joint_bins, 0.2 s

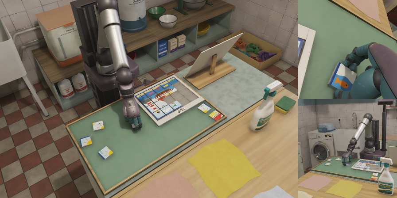R joints -9 16 -23 117 5 11 4, 520 -94 25, 1 -1 -100, 94 -34 2, 45, tips 15 17 124, 23 77 125, 6 77 125, -10 41 63, -21 39 57. Torso joints 511. Base. Camera 1216 -446 950, -60 37 -70, 57 82 -5

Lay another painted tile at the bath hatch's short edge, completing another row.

123 123 124 126 125 135 130 80 128 128 128 128 127 128 128 127 128 128 128 127 128 128 127 128 128 128 128
